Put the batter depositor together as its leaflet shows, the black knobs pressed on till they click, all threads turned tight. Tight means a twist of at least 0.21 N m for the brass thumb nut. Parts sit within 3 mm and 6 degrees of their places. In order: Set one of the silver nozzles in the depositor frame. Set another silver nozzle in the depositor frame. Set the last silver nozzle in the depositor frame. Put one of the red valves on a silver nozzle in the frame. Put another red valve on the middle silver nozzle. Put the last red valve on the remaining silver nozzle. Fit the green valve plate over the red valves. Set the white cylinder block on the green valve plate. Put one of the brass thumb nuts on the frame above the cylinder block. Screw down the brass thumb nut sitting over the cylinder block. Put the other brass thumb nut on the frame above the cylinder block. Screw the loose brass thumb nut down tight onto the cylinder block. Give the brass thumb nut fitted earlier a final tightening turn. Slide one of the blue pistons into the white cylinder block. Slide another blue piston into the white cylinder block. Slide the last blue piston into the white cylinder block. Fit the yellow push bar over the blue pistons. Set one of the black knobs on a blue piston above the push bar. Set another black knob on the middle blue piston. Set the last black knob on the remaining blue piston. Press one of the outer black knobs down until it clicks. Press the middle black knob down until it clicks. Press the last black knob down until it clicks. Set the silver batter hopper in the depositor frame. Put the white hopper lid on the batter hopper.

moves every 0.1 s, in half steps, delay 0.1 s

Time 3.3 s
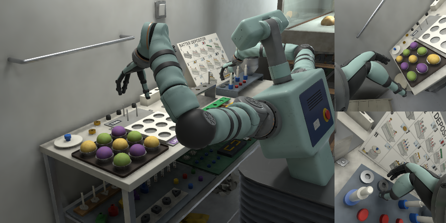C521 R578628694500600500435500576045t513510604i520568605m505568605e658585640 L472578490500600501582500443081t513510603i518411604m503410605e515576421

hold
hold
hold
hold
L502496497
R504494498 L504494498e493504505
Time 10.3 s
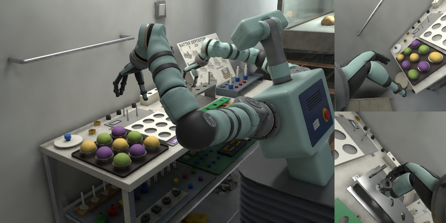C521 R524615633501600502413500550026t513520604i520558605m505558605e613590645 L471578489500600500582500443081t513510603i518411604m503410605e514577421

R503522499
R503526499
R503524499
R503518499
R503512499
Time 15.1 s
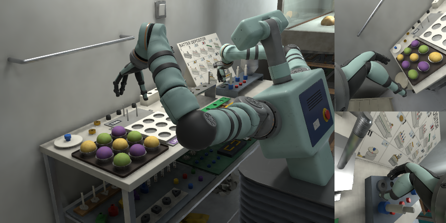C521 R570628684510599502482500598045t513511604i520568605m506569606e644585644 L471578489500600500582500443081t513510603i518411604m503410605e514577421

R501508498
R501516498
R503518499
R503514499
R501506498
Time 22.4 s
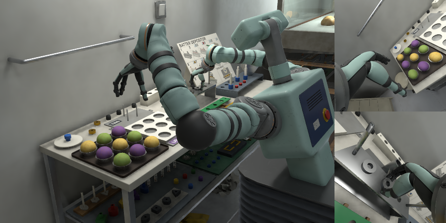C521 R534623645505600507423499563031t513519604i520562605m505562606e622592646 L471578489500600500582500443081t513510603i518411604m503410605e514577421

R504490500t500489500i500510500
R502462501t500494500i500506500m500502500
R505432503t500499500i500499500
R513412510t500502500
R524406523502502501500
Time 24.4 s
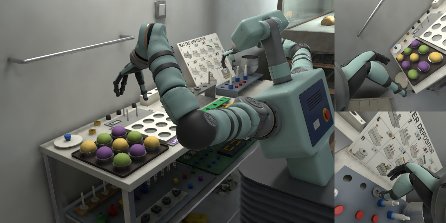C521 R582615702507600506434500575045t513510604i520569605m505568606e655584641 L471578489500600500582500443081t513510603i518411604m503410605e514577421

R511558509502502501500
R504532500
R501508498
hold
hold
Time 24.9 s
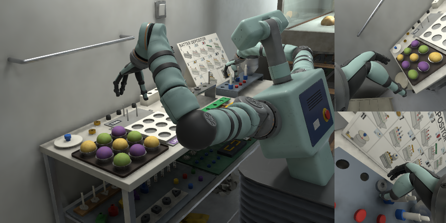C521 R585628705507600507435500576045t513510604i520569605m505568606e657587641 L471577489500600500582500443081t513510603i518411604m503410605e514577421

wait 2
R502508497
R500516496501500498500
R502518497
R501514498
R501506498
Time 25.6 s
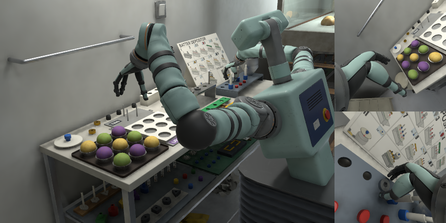C521 R585631705508599507435500576045t513510604i520569605m505568606e657588641 L471578489500600499582500443081t513510603i518411604m503410605e514577421

hold
hold
Rt500503500i500497500m500497499
Rt500505500i500495500m500494499
Rm500495500
Rt500504500i501500500m500495500
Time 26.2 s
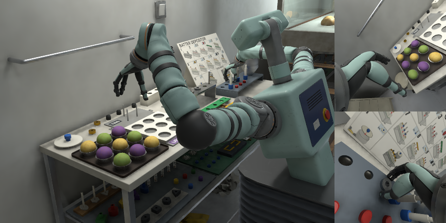C521 R585632705508599507435500576039t513513604i520566605m505564605e657588641 L471578489500600499582500443081t513510603i518411604m503410605e514577421

Rt500504500i500502500m500496500
Rt500504500m500495500
Rt500504500i500501500m500495500
Rt500504500m500495500
Rt500502500i500499500m500499500
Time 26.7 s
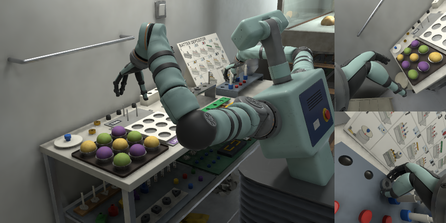C521 R585632705508599507435500576032t513518604i520567605m505559605e657588641 L471578489500600499582500443081t513510603i518411604m503410605e514577421

Rt500507499i500496500m500497499
Rt501513497i500493500m500495498
Rt501514496i500493499m500493497
R501494498t501515496i499493499m500490497
R501484498m500489496
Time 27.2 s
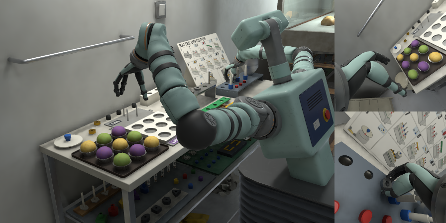C521 R585632705508599507435500576027t514521604i520561605m505559605e657588641 L471578489500600499582500443081t513510603i518411604m503410605e514577421

R501470498t500514497i499496500
R499456497
R496448491
R482442476500496500500
R466440459500494500500
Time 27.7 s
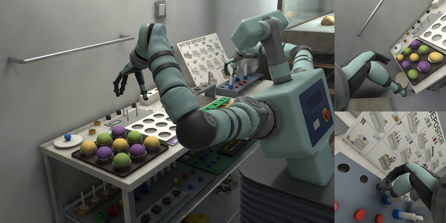C521 R584623704508599507435500576026t514521604i520560605m506559605e657586641 L471578490500600499582500443081t513510603i518411604m503410605e514577421

R453440445500494500500
R448440439500494500500
R447440436500492500500
R445442435500492500500
R445442435498494499500e451492513
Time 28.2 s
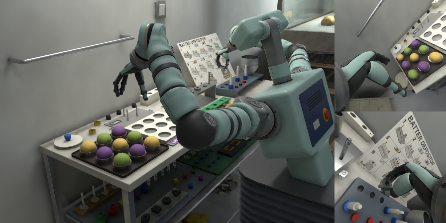C521 R570607688508599508430500571026t514521604i520560605m506559605e651585643 L471578489500600499582500443081t513510603i518411604m503410605e514577421

R445444435498494499500e449486512
R445444435499492502500
R445446435499492502500
R444460433500492500500
R444484433500492500500
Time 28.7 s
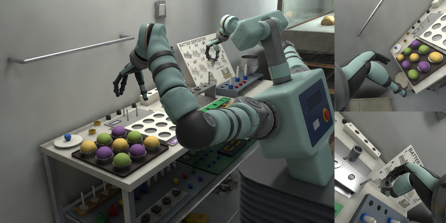C521 R554593670507599508425500566026t514521604i520560605m506559605e637581645 L471578489500600499582500443081t513510603i518411604m503410605e514577421

R453528445t499514496i500497499
R468566460500496500500
R483580478
R494576490
R500560496499500502500
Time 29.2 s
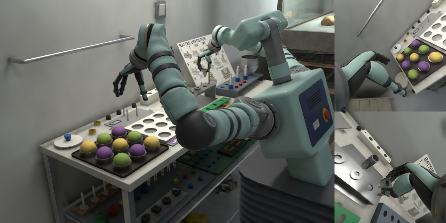C521 R544606659508599509423501563026t513521604i520560605m506559605e630584646 L471578489500600499582500443081t513510603i518411604m503410605e514577421

R501542498
R503520499
R503504499
hold
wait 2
R503498499501500503500
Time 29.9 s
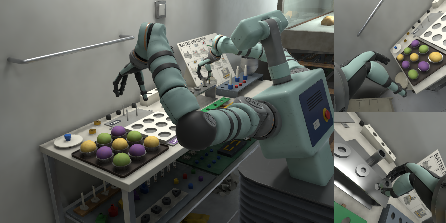C521 R544614659507599508423500563026t513521604i520560605m506559605e631589646 L471578489500600500582500443081t513510603i518411604m503410605e514577421

R504504498500500504500
R504512498500500504500
R504520500
R503524499
R503524499
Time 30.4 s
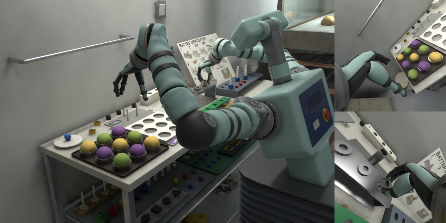C521 R544618659505600508423498563026t513521604i520560605m506559605e633590646 L471578489500600500582500443081t513510603i518411604m503410605e514577421

R503518499
R503512499
hold
R501498498
hold
R502498501
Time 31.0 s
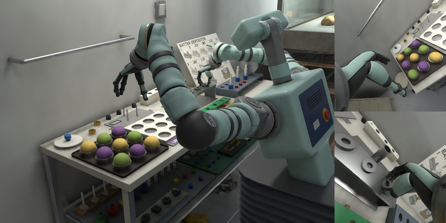C521 R544623659505600508423498563026t513521604i520560605m506559605e634592647 L471578489500600500582500443081t513510603i518411604m503410605e514577421

Rt499510498i500498500m499491498
R503500499t500504499i500499500m500497499
Rt500499500i500501500m500501500
Ri500501500
Rt500498500i500502500m500502500
Rt500497500i500503500m500502500
R503498499t500492500i500506500m500506500
R503496499t500490500i500508500m500507499
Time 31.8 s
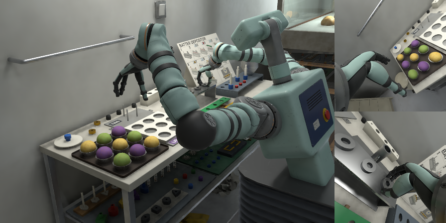C521 R544623659505600508423498563030t513519604i520562605m506562606e634592647 L471578489500600500582500443081t513510603i518411604m503410605e514577421

R503488499t500490500i500508500m500505499
R503462499i500502500
R506432501t500499500i500498500
R516414505500502500500t500502500m500499500
R531408511499504502500
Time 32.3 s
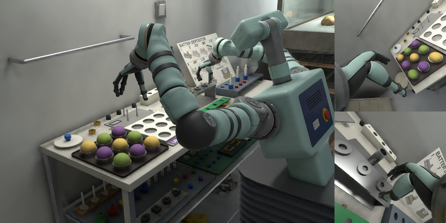C521 R545615659505600508423498563047t513509604i520569605m506568605e633589646 L471578489500600499582500443081t513510603i518411604m503410605e514577421

R554422522495510504500
R575442534491518507500
R590472541490520508500
R596498542492520509500
R598514543493520508500
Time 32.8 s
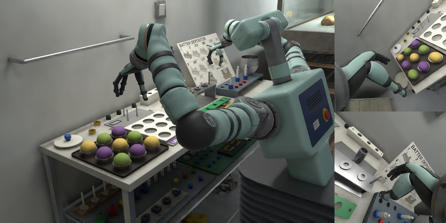C521 R560598666500600503431498572044t513511604i520568605m506567605e647581643 L471578489500600500582500443081t513510603i518411604m503410605e514577421

R594524541491520507500
R583544537491520507500
R572564531493520508500
R552578521494514506500
R533584515496508502500
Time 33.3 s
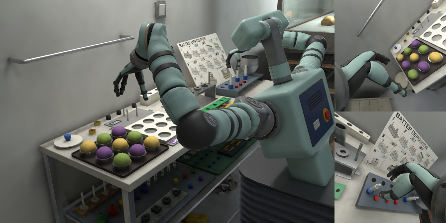C521 R584609677492600496446499584044t513511604i520568605m506567605e669573630 L471578489500600500582500443081t513510603i518411604m503410605e514577421

R518578508
R509562501
R504534498
hold
hold
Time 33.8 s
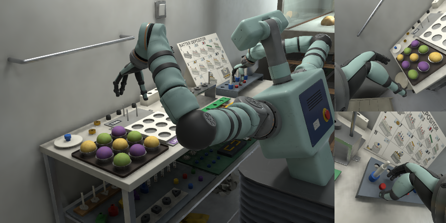C521 R589627679491599495449500586044t513511604i520568605m506567605e671572628 L471578490500600499582500443081t513510603i518411604m503410605e514577421

hold
hold
R501508498t500503500i500497500m500498500
R501520498t500505500i500495500m500496500
R501520498i500495500m500496500
R501516498t500504500i500495500m500496500
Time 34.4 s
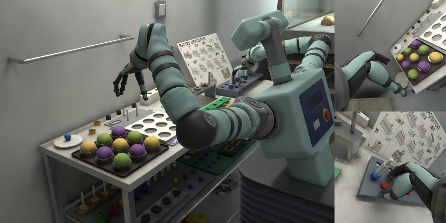C521 R589630679491599495449500586040t513513604i520565605m506565605e671572629 L471578489500600500582500443081t513510603i518411604m503410605e514577421

R503508499t500503500i500496500m500496500
Rt500503500
Rt500503500m500499500
Rt500501500m500499500
Rt500501500i500499500
Ri500498500m500499500
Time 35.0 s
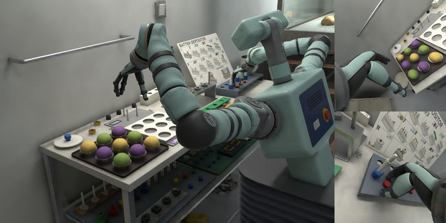C521 R589632679491599495449500586028t513518604i520559605m505560605e671573629 L471578489500600499582500443081t513510603i518411604m503410605e514577421

Rt500504500i500495500m500496500
hold
Rt500504500i500495500m500496500
Rt500503500i500495500m500496500
Rt500503500i500495500m500496500
Rt500503500i500495500m500496500
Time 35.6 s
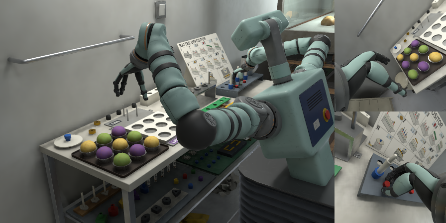C521 R589632679491599495449500586018t513523604i520553605m505554605e671573629 L471578489500600499582500443081t513510603i518411604m503410605e514577421

Rt500504500i500495500m500496500
R501498498i500500499m500496500
Rt500499500i499500499m500496500
Rt500502499i499496499m500499499
Rt500507498i499494499m500498499
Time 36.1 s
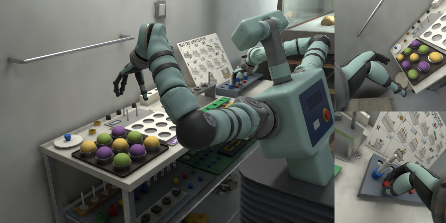C521 R589632679491599495449500586014t513524605i520551605m506550605e671573629 L471578489500600499582500443081t513510603i518411604m503410605e514577421

Rt501509498i499493499
R501494498i499495499
R501476498m500497499
R501454498t501507498i499494498
R499432497
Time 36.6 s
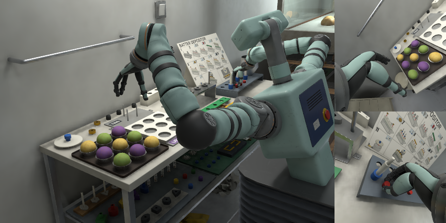C521 R589629679491599495449500586012t513526604i520550606m506551605e671572629 L471578490500600499582500443081t513510603i518411604m503410605e514577421

R494414494
R486404487499496502500
R475404479499492502500
R456416468500488500500t501509498m499497498
R442434457500484500500
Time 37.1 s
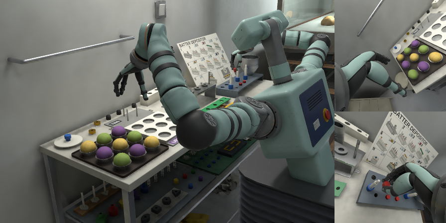C521 R584606675491599494446500584012t513526604i521549606m506550605e670571629 L471577489500600500582500443081t513510603i518411604m503410605e514577421

R428462449500482500500t501510497i498494498m499496498e443530543
R419486441500480500500e433532544
R416498437500480500500e428528539
R418506438500480500500
R416508437502480501500
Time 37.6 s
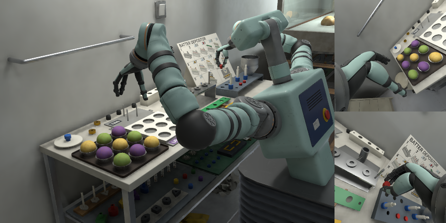C521 R562600660493599493431501573011t513526604i520549606m505550604e655579640 L471578490500600499582500443081t513510603i518411604m503410605e514577421

R415508439501480503500
R415508439499480502500
R417508440500482500500
R420512439499482502500
R423522441499480502500
